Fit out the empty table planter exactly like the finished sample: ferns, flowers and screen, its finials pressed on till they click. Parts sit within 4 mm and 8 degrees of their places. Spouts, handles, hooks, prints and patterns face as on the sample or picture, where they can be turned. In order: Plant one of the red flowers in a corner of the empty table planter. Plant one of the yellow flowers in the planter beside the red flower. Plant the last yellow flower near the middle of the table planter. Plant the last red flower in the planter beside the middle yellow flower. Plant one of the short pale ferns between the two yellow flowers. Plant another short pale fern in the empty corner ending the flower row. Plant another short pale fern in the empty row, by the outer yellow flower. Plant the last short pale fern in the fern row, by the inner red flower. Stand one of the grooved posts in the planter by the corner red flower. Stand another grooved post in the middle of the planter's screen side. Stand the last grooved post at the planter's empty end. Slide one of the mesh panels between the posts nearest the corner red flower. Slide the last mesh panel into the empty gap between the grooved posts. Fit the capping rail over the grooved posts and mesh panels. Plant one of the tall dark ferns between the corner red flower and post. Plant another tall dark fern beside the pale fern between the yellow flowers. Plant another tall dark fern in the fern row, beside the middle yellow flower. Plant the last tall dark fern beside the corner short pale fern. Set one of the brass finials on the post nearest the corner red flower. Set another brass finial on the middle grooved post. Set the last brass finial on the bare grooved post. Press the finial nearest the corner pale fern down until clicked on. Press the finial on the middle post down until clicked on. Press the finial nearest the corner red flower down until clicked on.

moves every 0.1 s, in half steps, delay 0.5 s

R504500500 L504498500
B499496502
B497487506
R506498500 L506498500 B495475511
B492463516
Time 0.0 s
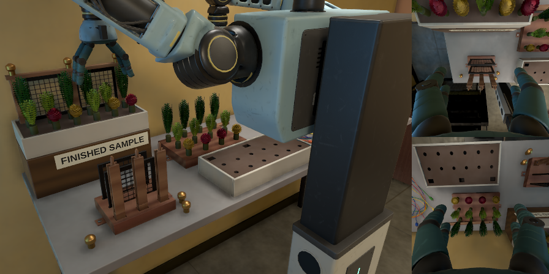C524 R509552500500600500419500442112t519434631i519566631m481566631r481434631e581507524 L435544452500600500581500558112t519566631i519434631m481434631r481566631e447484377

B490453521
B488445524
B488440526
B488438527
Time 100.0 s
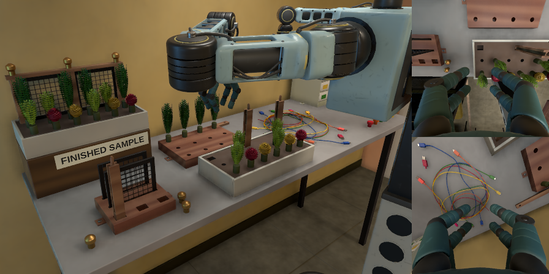C524 R577571576500600500401500488032t519476631i519524631m481524631r481476631e653519564 L506571468500600500580500560036t519526631i519474631m481474631r481526631e497525390

L397500393
L397498395
L397498395
L397498395
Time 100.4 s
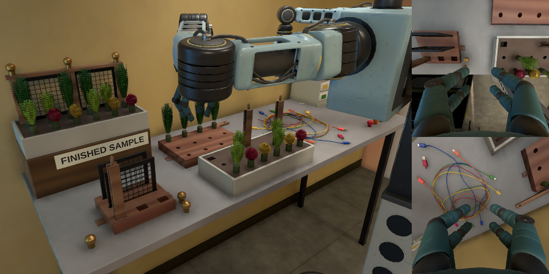C524 R577571576500600500401500488032t519476631i519524631m481524631r481476631e653519564 L489571451500600500580500559036t519526631i519474631m481474631r481526631e504524374

L399504395
L401512397
L416528412
L439546435
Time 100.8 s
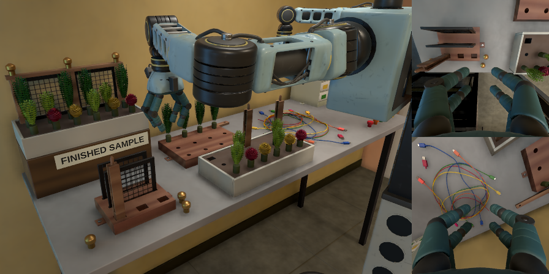C524 R577571576500600500401500488032t519476631i519524631m481524631r481476631e653519564 L472571434500600500580500559036t519526631i519474631m481474631r481526631e510523366

L462562460498502502500
L483568479
L494564492
L500552498
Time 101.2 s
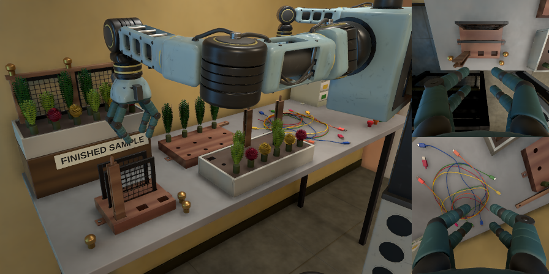C524 R577571576500600500401500488032t519476631i519524631m481524631r481476631e653519564 L455572417500600500580499560036t519526631i519474631m481474631r481526631e511522365

L502540498
L504528498
L504518500
hold
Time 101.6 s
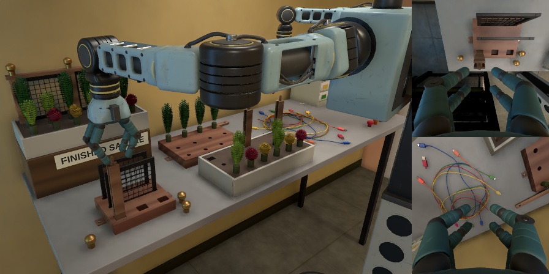C524 R577571576500600500401500488032t519476631i519524631m481524631r481476631e653519564 L448582410500600500581500559036t519526631i519474631m481474631r481526631e510523365

L502502500
hold
hold
hold
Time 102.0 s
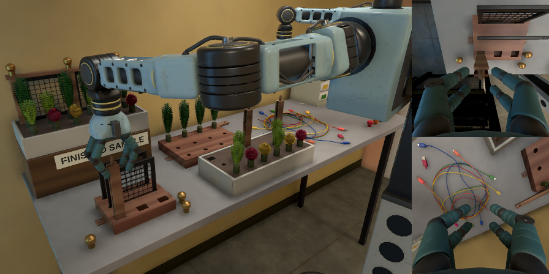C524 R577571576500600500401500488032t519476631i519524631m481524631r481476631e653519564 L448588410500600499581500559036t519526631i519474631m481474631r481526631e510524366

hold
hold
L504498502
L506498502
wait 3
L504502500t500494500i500506500m500506500r500495500
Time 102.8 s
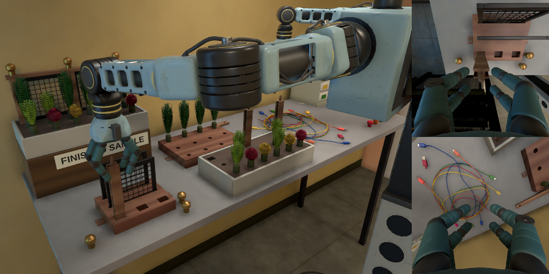C524 R577571576500600500401500488032t519476631i519524631m481524631r481476631e653519564 L448589410500600500581501559036t519526631i519474631m481474631r481526631e510524366

L504504500t500488500i500512500m500512500r500488500
Lt500488500m500512500
Lt500497500i500503500m500503500r500497500
Lt500497498i500507497m500505498r500495498
L502498500t500492496i500515494m500511495r500489495
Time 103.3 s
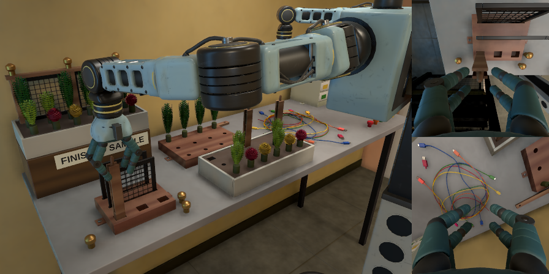C524 R577571576500600500401500488032t519476631i519524631m481524631r481476631e653519564 L448589410500600499581501559036t519526631i519474631m481474631r481526631e510524365

L502484500t500487494i500521491m500518491r500482492
L502468500m500515493r500486493
L504454500t500490497i500515495m500505498r500496498
L506446502t500495499i500509497m500497502r500503502
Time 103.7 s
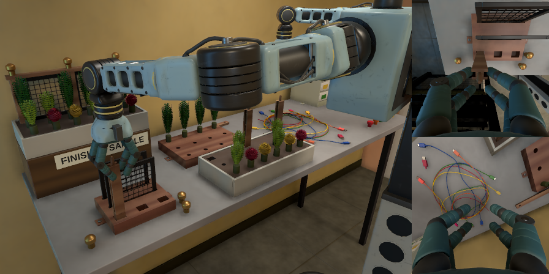C524 R577571576500600500401500488032t519476631i519524631m481524631r481476631e653519564 L449590410500600499581501559021t519518632i519480632m481484631r481516631e510524365

L514440509t500493498i500512496m500500501r500501501
L529438519t500491497i500514495m500502499r500498499
L554442540t500490497i500516494m500505498r500495498
L579450558t500488496i500518493m500507497r500493497
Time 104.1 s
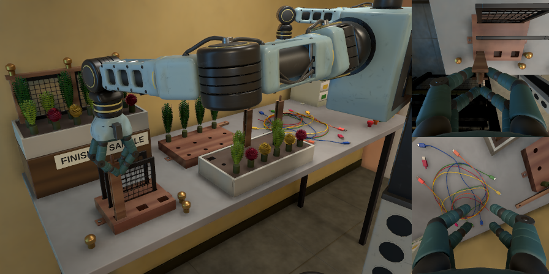C524 R577571576500600500401500488032t519476631i519524631m481524631r481476631e653519564 L449587410500600499581501559017t519516630i519483630m481494626r481506626e510524365

L598462576t500487495i500520492m500508496r500492496
L604472585500498498500i500521491m500509496r500491496
L604478591
L602482593
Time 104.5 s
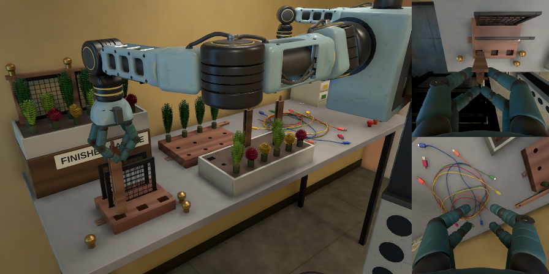C524 R577571576500600500401500488032t519476631i519524631m481524631r481476631e653519564 L451578412499600500581501559018t519517630i519482631m481493627r481508627e512522364

L601484597
L599484599
L597484602
L593482604e449512574
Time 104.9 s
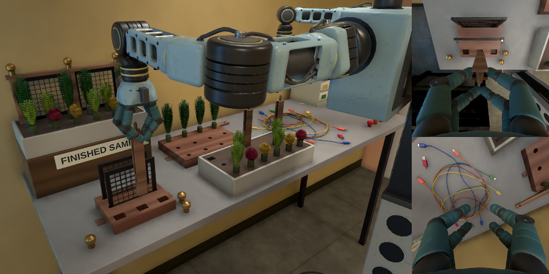C524 R577571576500600500401500488032t519476631i519524631m481524631r481476631e653519564 L466572424499600499581501559017t519516630i519482631m481495627r481506627e512522364

L589482608
L585482610
L581488610502498500500
L575492605
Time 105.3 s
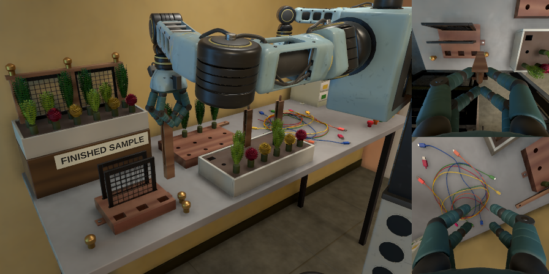C524 R577571576500600500401500488032t519476631i519524631m481524631r481476631e653519564 L482569440499600499580501560017t519516630i519482631m481495627r481506627e506524370

L564502591
L550512574
L534520550
L519524529
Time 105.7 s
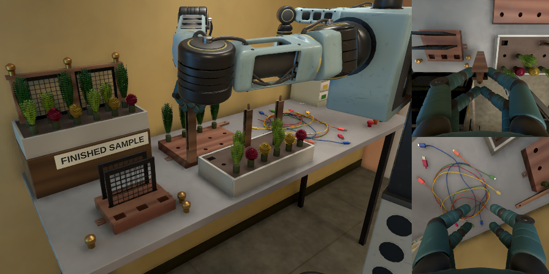C524 R577571576500600500401500488032t519476631i519524631m481524631r481476631e653519564 L496566458500600499580501560017t519516630i519482631m481495627r481506627e498526386

L511522512
L504518504
Lt500492497i500515494m500502499r500498499
L502504498t500495499i500510497m500497501r500503501
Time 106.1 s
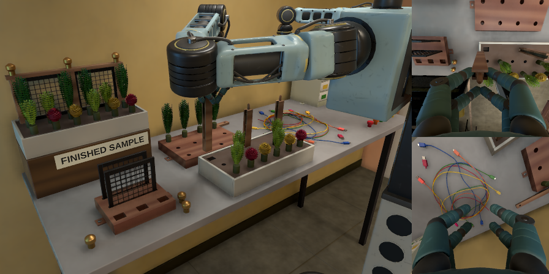C524 R577571576500600500401500488032t519476631i519524631m481524631r481476631e653519564 L506567473499600499580501560017t519516630i519482631m481495627r481506627e495528400

hold
hold
hold
hold
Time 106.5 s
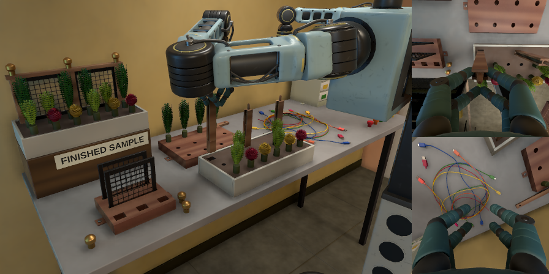C524 R577571576500600500401500488032t519476631i519524631m481524631r481476631e653519564 L508571476500600500580501560017t519516630i519482631m481495627r481506627e495530402

hold
L500500498
hold
hold
L502510498
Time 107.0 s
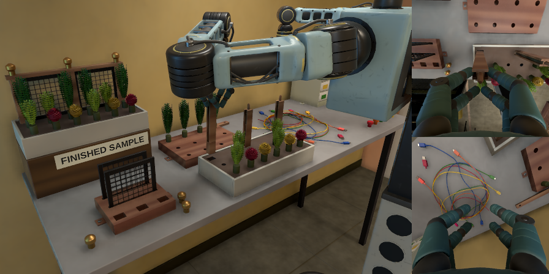C524 R577571576500600500401500488032t519476631i519524631m481524631r481476631e653519564 L508571476500600500580500560018t519517631i519482631m481492628r481509628e495530402

L504518498
L504526500
L504526500
L502524500
L502520498
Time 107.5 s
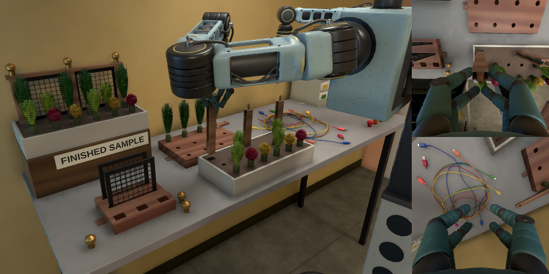C524 R577571576500600500401500488032t519476631i519524631m481524631r481476631e653519564 L507571476500600500580500560018t519517631i519482631m481492628r481509628e495530402

L500518498
L502516498
hold
hold
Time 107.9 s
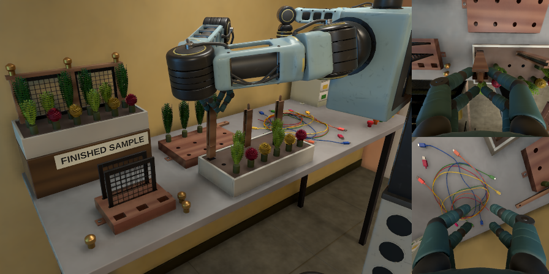C524 R577571576500600500401500488032t519476631i519524631m481524631r481476631e653519564 L508576476500600500580500560018t519517631i519482631m481492628r481509628e495531401

hold
hold
L500510498
L500522498
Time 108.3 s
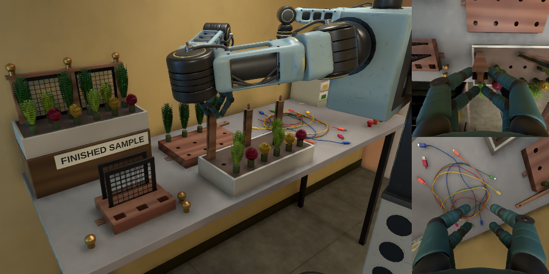C524 R577571576500600500401500488032t519476631i519524631m481524631r481476631e653519564 L508579476500600500580500560018t519517631i519482631m481492628r481509628e495532401

L500532498
L502536498
L502534498
L502528498e500502500
L502520498
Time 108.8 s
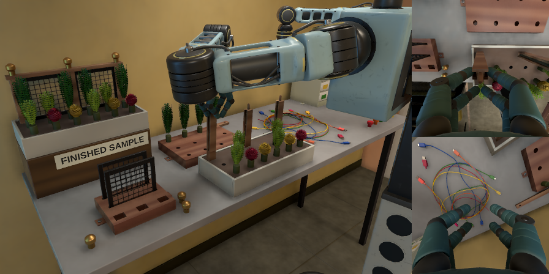C524 R577571576500600500401500488032t519476631i519524631m481524631r481476631e653519564 L508580476500600500580500560018t519517631i519482631m481492628r481509628e495533401

hold
hold
Lt500493498m500501500r500499500
Lt500492497i500513495m500503499r500497499
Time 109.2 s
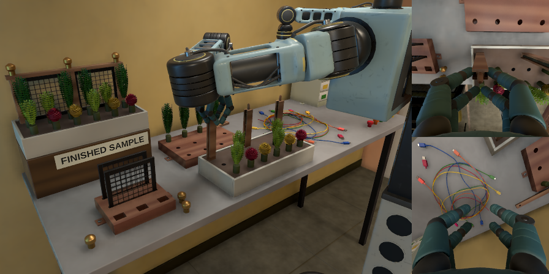C524 R577571576500600500401500488032t519476631i519524631m481524631r481476631e653519564 L508586476500600500580500560018t519517631i519482631m481492628r481509628e495535401

Lt500490496i500515494m500505498r500495498
Lt500495498i500508497m500502499r500498499
Lt500501500i500499500m500499500r500501500
Lt500503501i500498501m500496501r500504501
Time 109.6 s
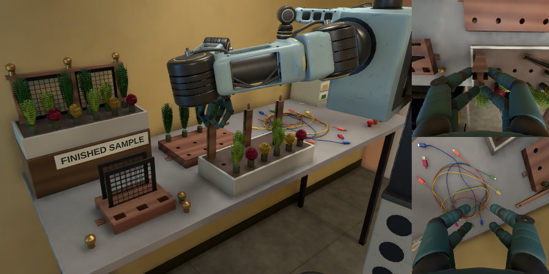C524 R577571576500600500401500488032t519476631i519524631m481524631r481476631e653519564 L508587476500600500580500560018t519516631i519482631m481493628r481508628e495534400

Lt500505500i500496500m500494501r500506501
Lt500506500i500494500m500490501r500509501
Lt500505500m500489502r500510502
Li500498500m500490502r500509502
Lt500501500i500501500m500493502r500507502
L502486498
L502464498i500501500m500497501
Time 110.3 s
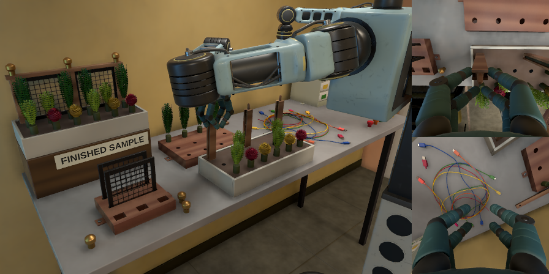C524 R577571576500600500401500488032t519476631i519524631m481524631r481476631e653519564 L508588476500600500580500560024t519520631i519479631m481490628r481511628e495534400

L494444496500496500500
L482430493500488498500
L461436488500478498500
L439452481500466500500
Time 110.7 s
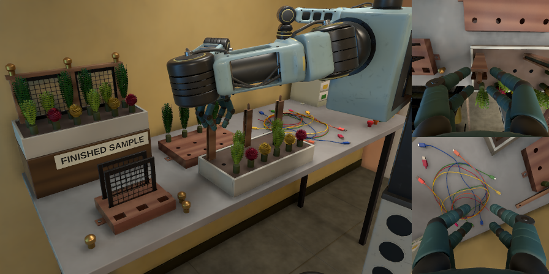C524 R577571576500600500401500488032t519476631i519524631m481524631r481476631e653519564 L508588476500600500580500560031t519524631i519476631m481479630r481521630e495534400

L425474475500456500500
L419494472500452500500
L416506468500450500500
L416514466500450502500
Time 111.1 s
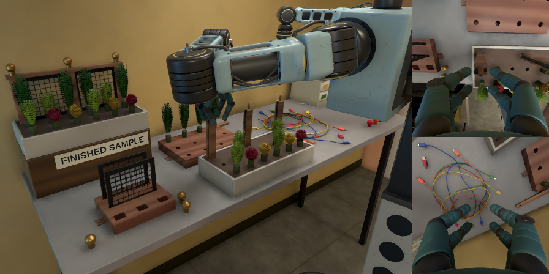C524 R577571576500600500401500488032t519476631i519524631m481524631r481476631e653519564 L506579476500600500578500563030t519524631i519477631m481477631r481522631e495531400

L418516464500448502500
L418516464500448502500
L420516462500450502500
L420518460500450502500
